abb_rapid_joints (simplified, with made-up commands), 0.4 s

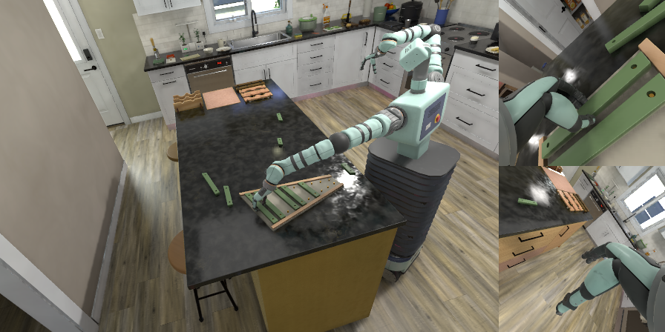R joints 144 76 -94 126 -112 104 -125, 377 -160 341, 0 0 -100, 98 -20 0, 81, tips 13 -10 103, 18 89 104, 3 90 105. L joints 24 98 -61 46 111 -42 63, 276 854 27, 4 0 -100, -13 -99 -1, 19, tips 13 -23 104, 18 -54 105, 3 -55 105. Torso joints 270. Base. Camera -456 1398 976, 65 -46 -61, -65 -75 -12
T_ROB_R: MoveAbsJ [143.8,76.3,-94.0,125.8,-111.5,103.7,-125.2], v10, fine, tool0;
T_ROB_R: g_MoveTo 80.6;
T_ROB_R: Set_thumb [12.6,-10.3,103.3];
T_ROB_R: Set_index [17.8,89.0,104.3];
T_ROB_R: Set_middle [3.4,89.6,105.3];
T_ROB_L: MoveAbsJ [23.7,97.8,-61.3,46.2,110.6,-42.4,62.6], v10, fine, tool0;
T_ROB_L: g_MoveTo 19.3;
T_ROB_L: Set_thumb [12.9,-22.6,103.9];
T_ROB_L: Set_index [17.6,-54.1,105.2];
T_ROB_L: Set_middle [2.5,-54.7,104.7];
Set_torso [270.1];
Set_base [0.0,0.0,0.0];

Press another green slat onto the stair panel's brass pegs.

T_ROB_R: MoveAbsJ [144.0,76.5,-94.0,125.9,-111.5,103.8,-125.4], v20, fine, tool0;
T_ROB_L: MoveAbsJ [23.3,99.3,-61.0,47.7,111.4,-43.2,62.7], v20, fine, tool0;
T_ROB_L: g_MoveTo 4.3;
T_ROB_L: Set_thumb [17.7,-59.0,86.0];
T_ROB_L: Set_index [16.5,-28.0,93.1];
T_ROB_L: Set_middle [3.5,-42.1,99.1];
